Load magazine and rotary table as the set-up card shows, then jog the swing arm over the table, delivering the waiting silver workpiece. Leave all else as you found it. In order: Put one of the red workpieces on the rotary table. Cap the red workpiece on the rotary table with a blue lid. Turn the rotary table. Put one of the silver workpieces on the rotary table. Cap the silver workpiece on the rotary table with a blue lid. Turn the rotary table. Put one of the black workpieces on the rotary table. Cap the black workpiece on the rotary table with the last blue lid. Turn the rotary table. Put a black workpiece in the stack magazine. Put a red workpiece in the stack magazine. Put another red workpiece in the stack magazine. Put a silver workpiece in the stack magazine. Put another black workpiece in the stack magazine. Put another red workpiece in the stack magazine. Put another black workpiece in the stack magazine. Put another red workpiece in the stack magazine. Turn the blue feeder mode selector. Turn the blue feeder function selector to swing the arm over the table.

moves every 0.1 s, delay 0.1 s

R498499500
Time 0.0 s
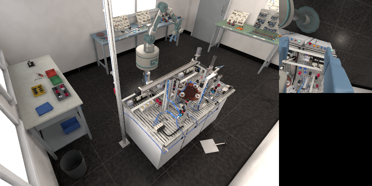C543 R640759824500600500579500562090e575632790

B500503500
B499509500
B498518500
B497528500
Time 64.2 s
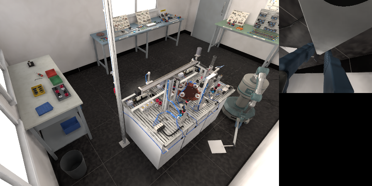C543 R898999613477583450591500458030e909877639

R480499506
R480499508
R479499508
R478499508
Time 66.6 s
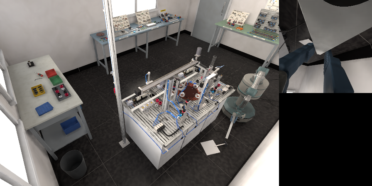C543 R870992613462576447581500442030e887848639

R482436471498504501500
R484435472498500502500
R485434473498499502500
R487433474498499502500
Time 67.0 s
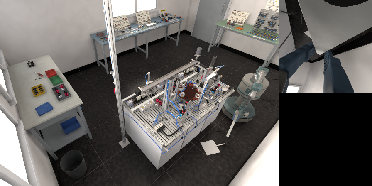C543 R862964601459574447580500439030e888821634

R489432477497499502500
R491431480
R494430483498499501500
R497429486497499502500
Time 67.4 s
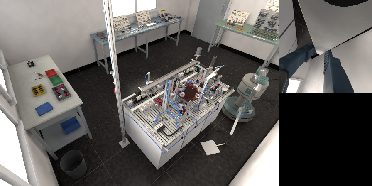C543 R858934591458571444580500440030e892793637

R500428490497499502500
R503428494498498502500
R505428498498498502500
R508428502497499502500
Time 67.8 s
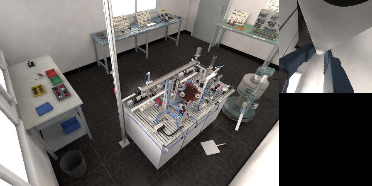C543 R859903588458568440582500442030e900766647

R512429506497499502500
R514430509497499502500
R517432514497499502500
R520434518498499501500
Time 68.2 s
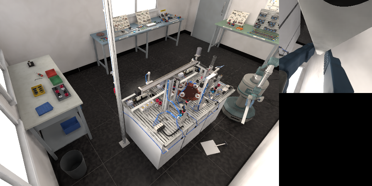C543 R865873592457564437582500443030e914743664

R520442519498499501500
R517451517498499502500
R513465513
R509477509499499501500
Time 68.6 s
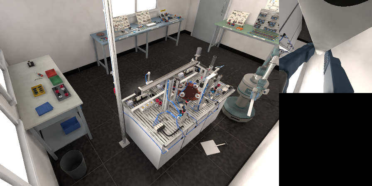C543 R873851600456562435583500444030e928729683

R504488504
hold
hold
hold
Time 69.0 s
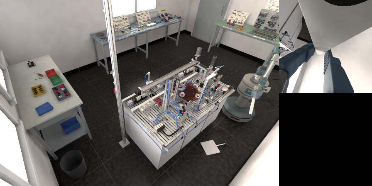C543 R874849601456562434583501445030e930728686

hold
R500496500
R499489499
R497479497
R495469496
